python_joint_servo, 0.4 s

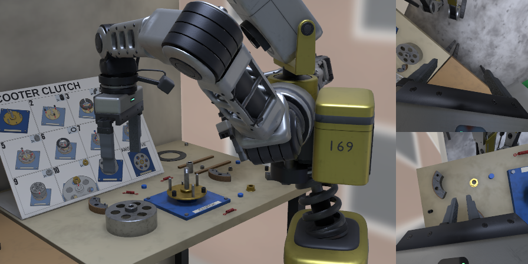R joints 100 99 -114 112 -79 98 -139, 214 -423 83, -41 22 -89, 47 88 0, 21. L joints -13 129 34 123 -50 82 -133, 319 248 296, 0 0 -100, 0 100 0, 110. Torso joints 432. Base. Camera -76 1138 618, 26 -92 -28, -96 -27 -1
right.servo_j([1.738, 1.732, -1.985, 1.963, -1.371, 1.714, -2.421])
right.gripper.move(0.021)
left.servo_j([-0.232, 2.250, 0.596, 2.151, -0.866, 1.431, -2.326])
left.gripper.move(0.110)
torso.move(0.432)
base.move(0.000, 0.000, 0.000)

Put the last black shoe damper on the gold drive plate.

right.servo_j([1.709, 1.879, -1.966, 1.684, -1.390, 1.736, -2.606])
right.gripper.move(0.025)
left.servo_j([-0.233, 2.251, 0.596, 2.152, -0.867, 1.430, -2.325])
